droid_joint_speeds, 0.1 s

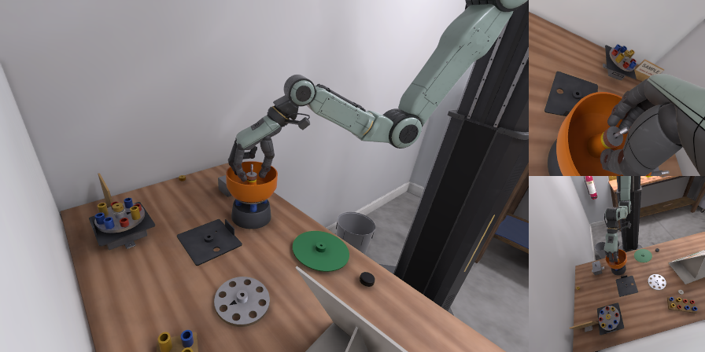R joints 9 20 96 0 -79 -1, 696 -85 1014, 0 -1 -100, 99 -16 0, 35, tips 19 29 148, 31 83 150, 8 83 149, -13 48 79. Torso joints 783. Base. Camera 922 596 1401, -31 -82 -48, -94 34 3

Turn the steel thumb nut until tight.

[0.30, 0.18, -0.27, 0.97, -0.17, -1.49, 0.70, 0.000, 0.000, 0.000, 0.000, 0.000, 0.000, 0.000, 0.000, 0.000, 0.000, 0.000, 0.000, 0.000, 0.000, 0.000, 0.00]
